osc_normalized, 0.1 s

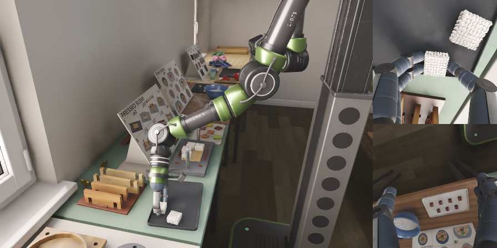R 195 -542 1010, 0 0 -100, 16 99 0, 126, tips 0 -75 146, 12 74 147, -12 74 147. L 458 401 813, 0 0 -100, -13 99 0, 35, tips 0 28 146, 12 -24 147, -12 -24 147. Base. Camera 198 1061 1428, 23 -88 -41, -97 -25 0

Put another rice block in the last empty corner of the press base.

[0.000, 0.000, 0.000, 0.000, 0.000, 0.000, -1.00, 0.000, 0.000, 0.000, 0.000, 0.000, 0.000, 0.000, 0.000, 0.000, 0.000, 0.000, 0.000, 0.000, 0.000, 0.000, 0.71, 0.000, -0.026, -0.006, 0.000, 0.018, -0.006, 0.000, 0.025, -0.011, 0.000, 0.000, 0.000]
